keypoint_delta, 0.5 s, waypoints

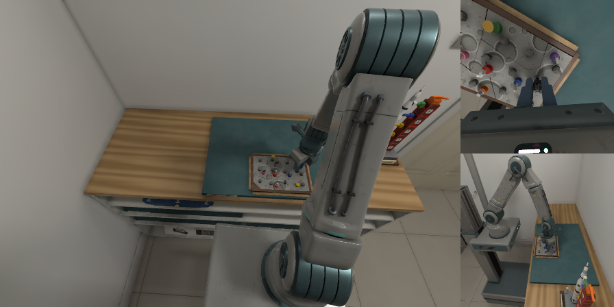R 272 690 422, -1 100 0, 87 1 48, 14. Base. Camera 756, 0 82 58, 100 0 0

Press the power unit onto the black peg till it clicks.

R501504499512501507488501493 B500500500
